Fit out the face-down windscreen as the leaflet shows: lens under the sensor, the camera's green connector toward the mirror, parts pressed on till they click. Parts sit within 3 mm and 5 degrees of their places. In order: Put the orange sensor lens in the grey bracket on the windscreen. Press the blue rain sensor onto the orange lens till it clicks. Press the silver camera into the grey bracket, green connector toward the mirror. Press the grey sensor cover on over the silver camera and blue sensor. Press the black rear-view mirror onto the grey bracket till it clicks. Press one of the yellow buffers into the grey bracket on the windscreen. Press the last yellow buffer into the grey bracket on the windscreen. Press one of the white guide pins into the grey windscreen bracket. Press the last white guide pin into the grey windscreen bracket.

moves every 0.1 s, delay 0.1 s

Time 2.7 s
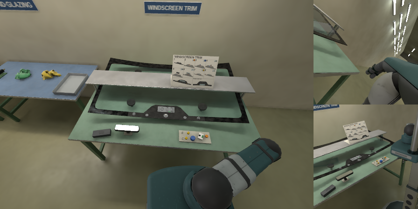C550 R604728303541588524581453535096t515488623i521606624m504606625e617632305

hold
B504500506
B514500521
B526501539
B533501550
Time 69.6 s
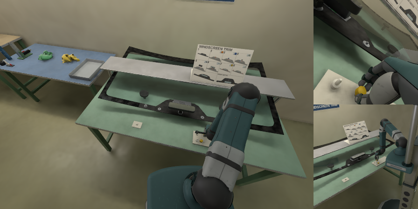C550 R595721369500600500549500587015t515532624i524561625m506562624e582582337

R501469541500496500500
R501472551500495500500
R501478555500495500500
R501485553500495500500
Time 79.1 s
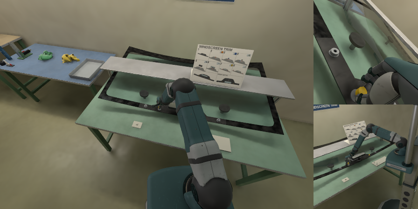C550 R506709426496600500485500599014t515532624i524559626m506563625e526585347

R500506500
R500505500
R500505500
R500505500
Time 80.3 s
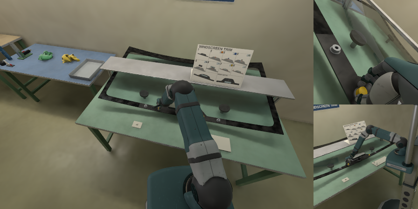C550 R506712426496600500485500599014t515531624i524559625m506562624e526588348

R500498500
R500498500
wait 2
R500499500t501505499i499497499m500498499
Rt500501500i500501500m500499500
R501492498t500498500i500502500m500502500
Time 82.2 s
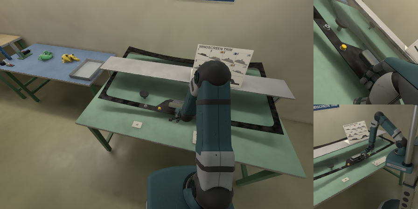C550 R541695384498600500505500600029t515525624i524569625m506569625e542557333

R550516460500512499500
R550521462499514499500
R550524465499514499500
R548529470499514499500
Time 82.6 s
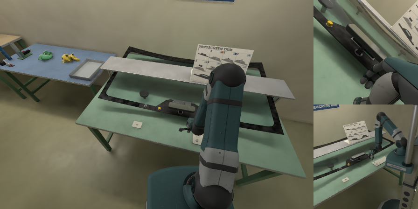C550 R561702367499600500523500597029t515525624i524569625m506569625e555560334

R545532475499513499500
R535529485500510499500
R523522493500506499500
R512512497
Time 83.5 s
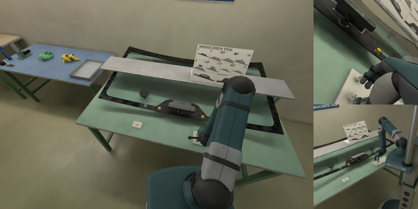C550 R578716358500600500540500592029t515525624i524569625m506569625e573575338

R500510500
R501519500
R501522500
R500520500
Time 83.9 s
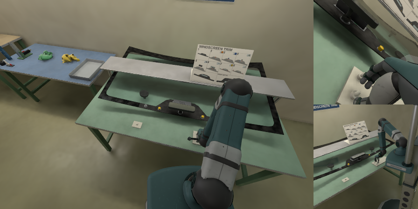C550 R578721358500600500540500592029t515525624i524569625m506569625e574579340

R500516500
R500511500
R500505500
hold
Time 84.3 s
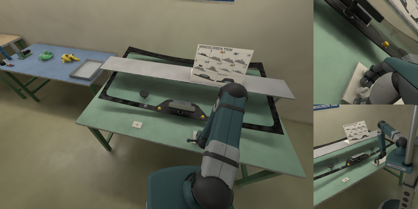C550 R578727358500600500540500592029t515525624i524569625m506569625e575587342

hold
hold
Rt500504500i500497500m500496500
hold
Rt500504500i500497500m500496500
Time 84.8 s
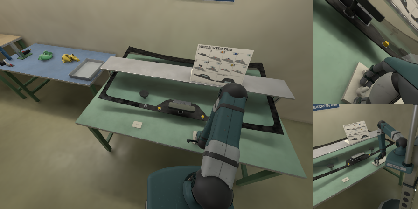C550 R578727358500600500540500592024t515527624i524567625m506566625e575587342

Rt500503500i500497500m500496500
Rt500503500i500497500m500496500
Rt500503500i500497500m500496500
Rt500503500i500497500m500496500
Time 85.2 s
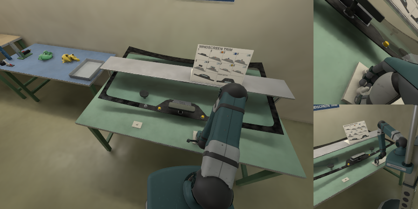C550 R578727358500600500540500592016t515531624i523564625m506561625e575587342

Rt500503500i500497500m500496500
Rt500499500i500497500m500501500
Ri500497500m500501500
Ri500497500
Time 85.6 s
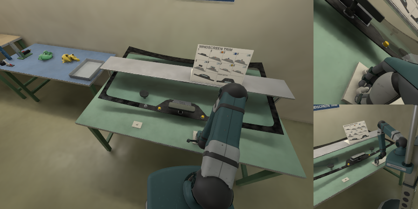C550 R578727358500600500540500592014t515531624i524561625m506560625e575587342

Ri500496500
Rt500503500i500500499m500499500
Rt501507499i500499499m500497499
hold
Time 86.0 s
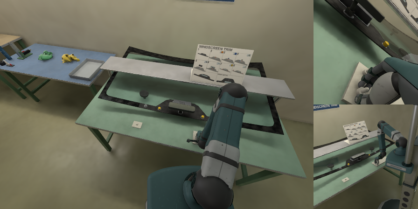C550 R578727358500600500540500592013t515532624i524560625m506560625e575587342

Rt501506498i499497499m500497498
Rt500507498i499496499m500496498
Rt500508498i499495499
Rm499496499
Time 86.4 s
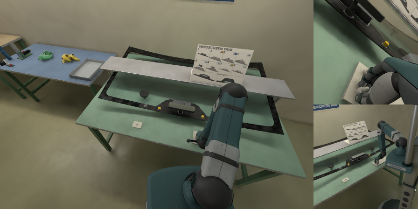C550 R578727358500600500540500592011t515533624i524559625m507560625e575587342

hold
Rt501509498m500495499
hold
R500499500
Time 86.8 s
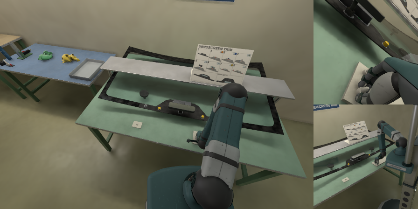C550 R578727358500600500540500592011t515533624i524559625m506559625e575587342

R500493500
R502486501500501500500
R512480509500502500500
R524476519500504500500
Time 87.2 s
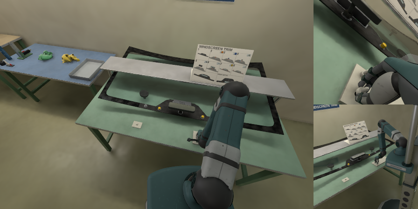C550 R579723359500600500541500591011t515533624i524559625m507559625e575584341

R535474527500505500500
R542475532500506500500
R544477534500506500500
R545479534500506500500
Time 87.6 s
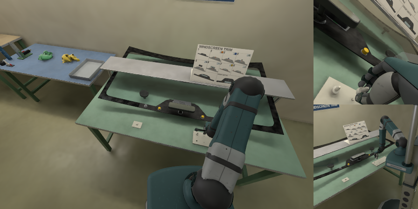C550 R594712371500600500548500588011t515534624i524559625m507559625e578573335

R547480534500505500500t500509497i499495499m499495498
R547482534500505500500
R545485533501504500500i499495498
R542489531501503499500t501511497i499494498m500494497
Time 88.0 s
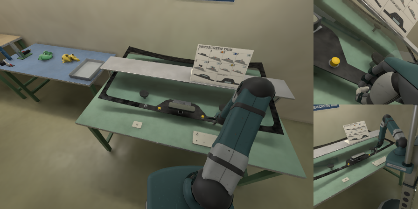C550 R613704386499600500554501584010t515534624i524559625m506559625e582570331

R533495524500502499500t501512496m500493497
R522499516500502500500t501513496i499494498
R511500508t501511496i499495498m500495497
R504500502t501508498m500496498
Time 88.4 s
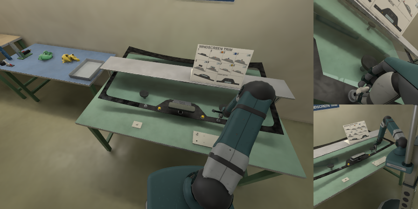C550 R626703395499600500557501582010t515534624i524559625m506559625e586575331

R501500500501500499500i499496499
hold
hold
R499504499500501501500
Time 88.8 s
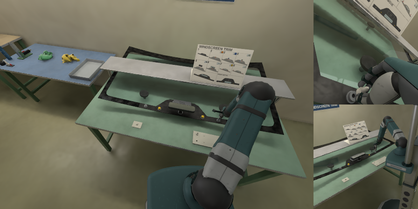C550 R626703396500600500557500582010t515533624i524559625m506559625e586575331

R499507499501503501500
R500508499501502501500
R500507500
R500505500
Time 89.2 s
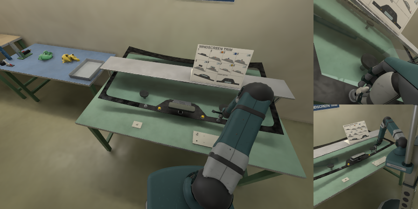C550 R626705395498600501559500581010t515533624i524559625m506559625e587577332

R500505500
R500505500
R500506500
R500507500t501510497i499495498m500495498
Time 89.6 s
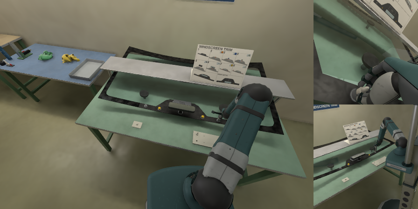C550 R626707396499600502559500581010t515533624i524559625m506559625e587579333

R500508500t501512496i499494498
R500509500t501513496m500494498
R500509500
R500509500
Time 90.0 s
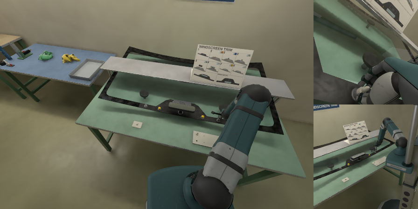C550 R626709396499600502559499581009t515533624i524558625m507558625e588580333

R500509499
hold
R499507499
R499504499
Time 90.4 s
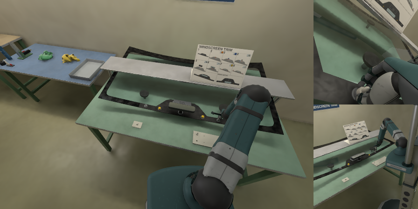C550 R626709396499600502559499581009t515533624i524557625m507558624e588581334

R499501500
R500498500
R500497500
R500497500t501511496i499496498
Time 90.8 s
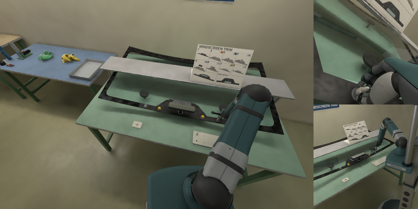C550 R626708395498600501559500581010t515534624i524558625m507559625e587580333

Rt502512496i498495498
Rt502513496i498494498m499493497
hold
Rt501510497i499495498m500495497
R500499500t500503499i500498499m500498499
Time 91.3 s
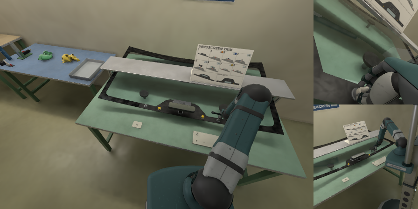C550 R626708395498600501559500581010t515534624i524559625m506558625e587580333

R500498500t500499500i500501500m500501500
R500491500t500497500i500503500m500503500
R499483499t500495500i500505500m500505500
R494472496t500491500i500509500m500510500
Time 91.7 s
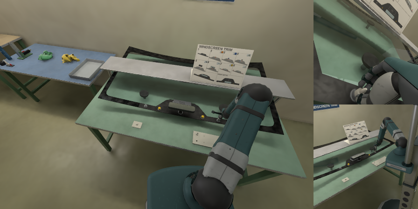C550 R626706395499600502559500581015t515531624i524561625m506561625e587579332

R487465493500498500500t500494500m500508500
R472472486499496500500
R458487478499495500500
R452506475499494500500
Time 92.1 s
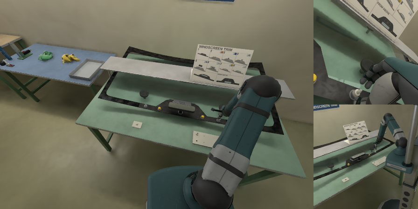C550 R618694391499600501556500583030t515524624i524569625m506569625e582567328

R452521475499493500500
R453530477499493500500
R455533478500493500500
R457534479500493500500
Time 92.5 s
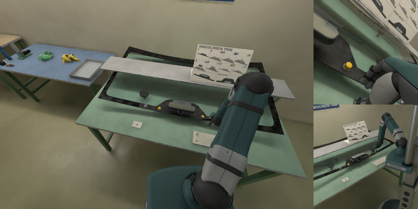C550 R596705379500600501546500589030t515524624i524569625m506570625e576567332

R461531481499493500500
R469524485499494500500
R478515490500496500500
R488507496
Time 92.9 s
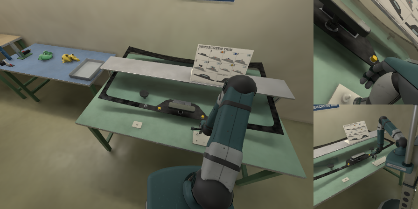C550 R583715373500600500539500592030t515524624i524569625m506570625e573573337

hold
R499500500
hold
R500501500
R500509500
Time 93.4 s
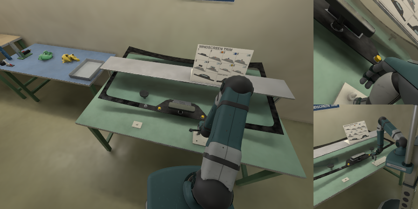C550 R582716372500600500538500592030t515524624i524569625m506570625e572575339

R500518500
R500522500
R500520501
R500516500
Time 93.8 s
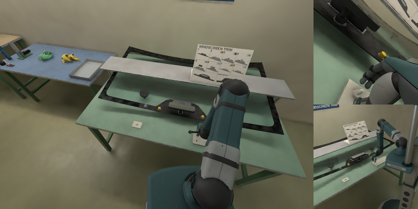C550 R582724372500600500538500592030t515524624i524569625m506570625e573583342

R500511500
R500505500
hold
hold
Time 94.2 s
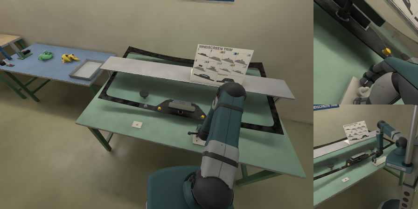C550 R582727372500600500538500592030t515524624i524569625m506570625e574586343

Rt501505500i500496500m500496500
hold
Ri500496500m500496500
Rt500504500i500496500m500495500
Ri500496500
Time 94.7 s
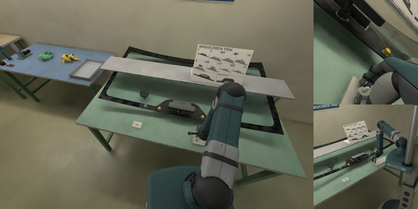C550 R582727372500600500538500592021t515529624i524565625m506565625e574586343

Rt500503500i500496500m500495500
Rt500503500i500495500m500495500
Rt500503500i500495500m500495500
Rt500499500i500495500m500501500
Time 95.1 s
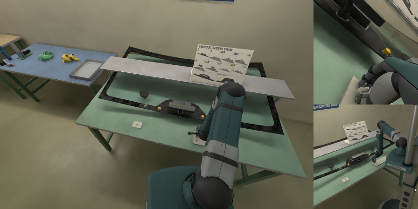C550 R582727372500600500538500592013t515532624i524560625m506560625e574586343

Rt500503499i499499499m500499499
Rt501509498i499497499m500496498
Rt501511497i499497498m500495498
hold
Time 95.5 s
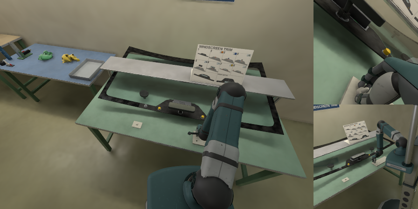C550 R582727372500600500538500592011t516533624i524559625m506559625e574586343

Ri499495498m500494498
hold
Rt500509497
hold
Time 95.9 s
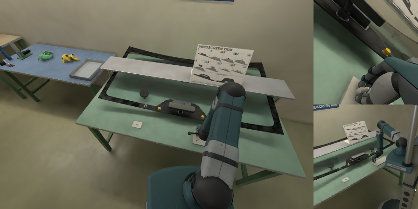C550 R582727372500600500538500592010t516533624i524559625m507559625e574586343

R500496500t500511497i499495499
R500489500
R489482500500497500500
R471480501500492500500i499494498m499494497
R455480507500488500500t501512496
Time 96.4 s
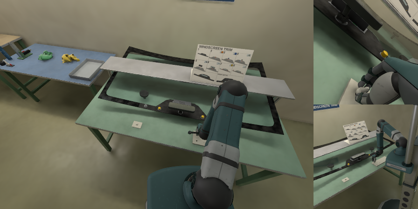C550 R580723372500600500537500593010t515533624i524558625m507559625e572582342

R446482516500486500500t501513496i499493498m499493497
R442484522500484500500
R441486527500484500500
R440487529500485501500
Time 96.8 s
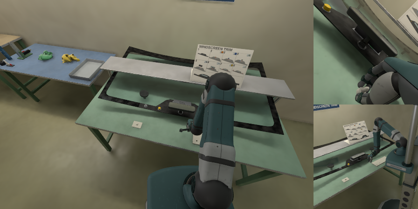C550 R559715377501600500518500598009t515534624i524558625m506559625e557574343

R440488530500486501500
R441488532500486500500
R442488532500487500500
R442489533500488500500
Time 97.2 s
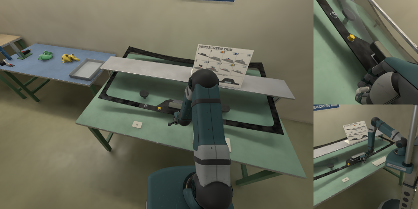C550 R535710390501600500496500600009t515534624i524558626m506559625e540571342

R442490534500489501500
R443491534500490501500
R444491534501491500500
R445492536501491500500
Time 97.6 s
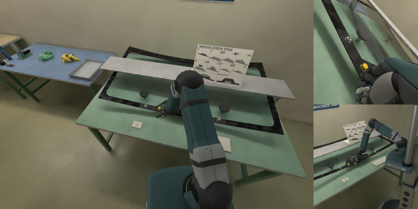C550 R512705404501600500480501598009t515534624i524558626m506558625e528572342

R446493537501492500500
R448495538500493500500
R451497539500494500500
R459499534501496501500
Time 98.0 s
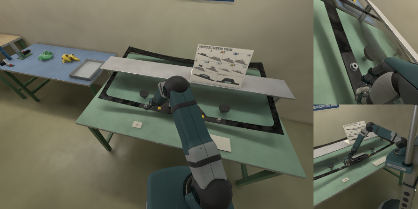C550 R489703420501600500468501595009t515534624i524558626m506558625e518580343

R471500526501497501500
R484500517
R493500507
hold
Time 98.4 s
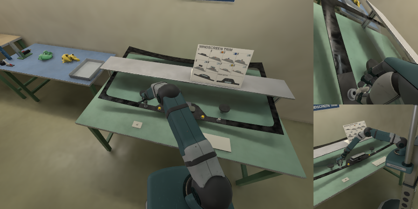C550 R476702432501600500463501593009t515534624i524558626m506558625e513591345

hold
R501500500501500500500
hold
hold
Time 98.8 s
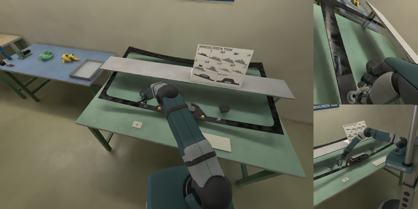C550 R476702432501600501463500593009t515534624i524558626m506558625e513591345

R501504500501501502500
R501508500502503503500
R501509500
R500507500
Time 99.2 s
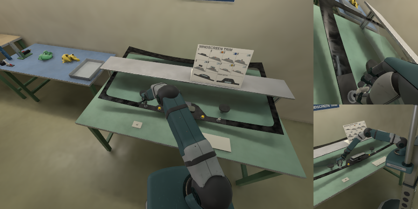C550 R476705432498600502465497594009t515534624i524558626m506558625e513593345

R500505500
R500505500
R500505500
R500506500
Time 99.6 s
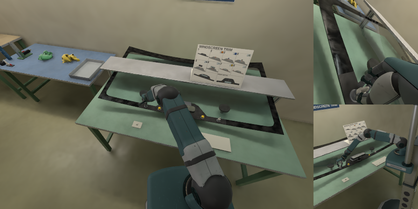C550 R476707432498600503465497594009t515534624i524558625m506558625e513594346

R500507500
R500508500
R500509500
R500510500
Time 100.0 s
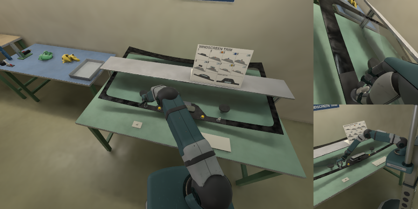C550 R476708433498600503465497594009t515534624i524557625m506558625e513595346

R500510500i498493497m500495498
R500509500
hold
R500507500
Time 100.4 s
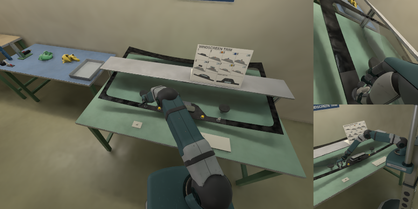C550 R475709433498600503465496594009t515533624i524557625m506558624e512597347

R500504499
R501501499
R500499500
R500497500
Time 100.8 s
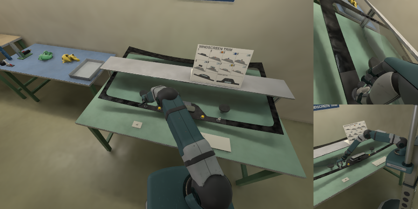C550 R476709432498600503465497594009t515533624i524557625m506558625e513596346

R500497500
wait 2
R500498500t500507498i499497499m500497499
Rt500501500i500499500m500499500
R500490500t500498500i500502500m500502500
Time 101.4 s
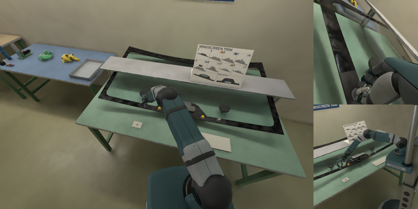C550 R476709432498600502465497594010t515533624i524558625m506558625e513595346

R500480498t500496500i500504500m500504500
R500467489499499500500t500490500i500512500m500511500
R500459478499498499500t500488500i500515500m500514500
R499458463499497499500i500511500
